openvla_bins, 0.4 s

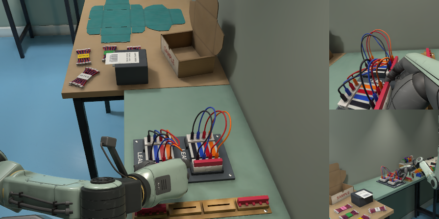R -9 136 759, -13 5 99, 99 -7 13, 51, tips 20 8 149, 20 104 150, 8 52 88, -13 48 79. Base. Camera 633, 1 -77 -64

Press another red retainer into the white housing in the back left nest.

129 124 107 128 128 128 112 128 128 128 128 128 128 128 128 129 128 128 129 128 128 128
